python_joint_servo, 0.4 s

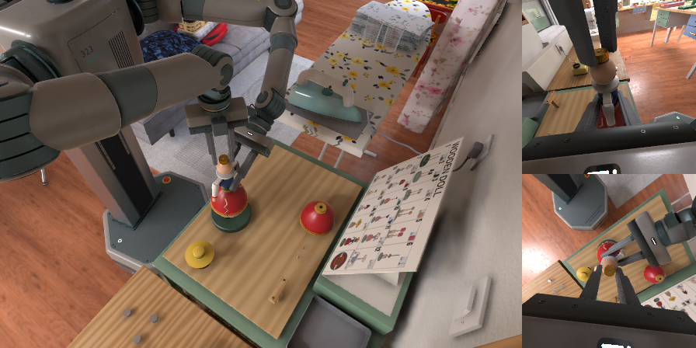R joints 118 28 -111 115 -70 73 132, 515 -100 1067, 0 0 -100, 80 61 0, 33. L joints 84 30 -106 106 132 -24 118, 515 -99 955, -15 -86 -49, -98 17 0, 38. Torso joints 721. Base. Camera 802 -530 1664, -24 56 -80, 92 40 1
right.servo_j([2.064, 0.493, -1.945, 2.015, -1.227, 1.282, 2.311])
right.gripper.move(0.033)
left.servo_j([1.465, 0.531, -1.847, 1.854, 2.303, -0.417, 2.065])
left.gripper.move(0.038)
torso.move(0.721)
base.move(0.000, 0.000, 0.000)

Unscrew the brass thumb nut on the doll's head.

right.servo_j([2.122, 0.471, -2.022, 2.016, -1.191, 1.218, 2.918])
right.gripper.move(0.015)
left.servo_j([1.467, 0.528, -1.855, 1.853, 2.299, -0.414, 2.068])
left.gripper.move(0.029)
